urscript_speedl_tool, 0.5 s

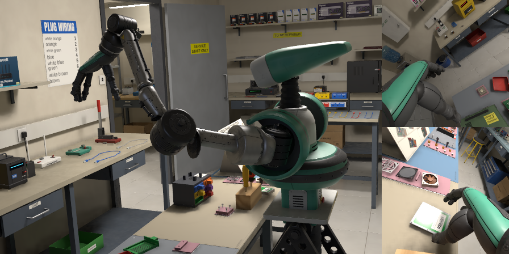R 335 694 2269, -21 97 15, 58 0 82, 79, tips 15 0 125, 23 94 125, 6 94 125, -10 40 66, -21 39 60. L -270 138 1342, 0 100 0, 92 0 -40, 96, tips 15 12 123, 21 -106 124, 4 -106 125, -13 -107 122, -28 -104 102. Base. Camera 763, -1 18 98, 100 6 0

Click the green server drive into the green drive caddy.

speedl(in_tool([-0.011, 0.000, 0.089, -0.01, 0.01, 0.02]), a=5) # right
rq_move(47) # right
set_thumb([0.000, 0.000, 0.000]) # right
set_index([0.000, 0.000, 0.000]) # right
set_middle([0.000, 0.000, 0.000]) # right
set_ring([0.000, 0.000, 0.000]) # right
set_little([0.000, 0.000, 0.000]) # right
speedl(in_tool([0.000, 0.000, 0.000, 0.00, 0.00, 0.00]), a=5) # left
rq_move(0) # left
set_thumb([0.000, 0.000, 0.000]) # left
set_index([0.000, 0.000, 0.000]) # left
set_middle([0.000, 0.000, 0.000]) # left
set_ring([0.000, 0.000, 0.000]) # left
set_little([0.000, 0.000, 0.000]) # left
set_base([0.000, 0.000, 0.000])
